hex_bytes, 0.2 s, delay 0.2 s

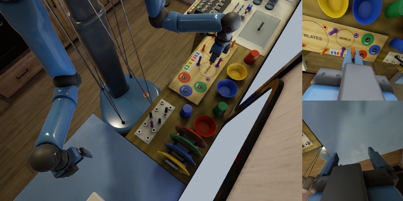R -312 728 52, 0 100 0, -75 0 -66, 94. L 290 737 551, -1 100 -1, -56 -1 -83, 12. Base. Camera 1671, -3 91 40, 100 3 0

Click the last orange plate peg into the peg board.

8008008008008008000008905BE82980980178DFFF800800800
